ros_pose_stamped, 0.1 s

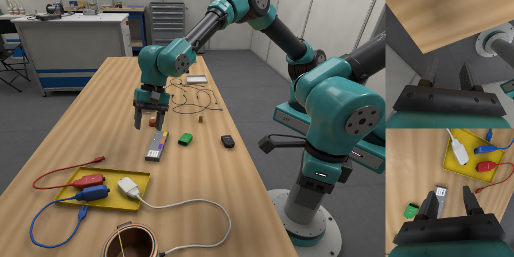R 824 -235 960, 33 20 -92, 93 -26 28, 53. L 678 191 970, 4 0 -100, -89 -46 -3, 48. Camera 1054 299 1324, -50 -67 -55, -81 59 2
right_pose: {position: {x: 0.8239, y: -0.2348, z: 0.9603}, orientation: {x: 0.768, y: 0.609, z: 0.198, w: 0.025}}
right_gripper: {position: 0.0533}
left_pose: {position: {x: 0.6784, y: 0.1905, z: 0.9701}, orientation: {x: -0.853, y: 0.521, z: -0.014, w: 0.011}}
left_gripper: {position: 0.0481}

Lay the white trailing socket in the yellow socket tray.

right_pose: {position: {x: 0.7981, y: -0.2464, z: 0.9773}, orientation: {x: 0.769, y: 0.609, z: 0.196, w: 0.022}}
left_pose: {position: {x: 0.6783, y: 0.1906, z: 0.9701}, orientation: {x: -0.853, y: 0.521, z: -0.014, w: 0.011}}
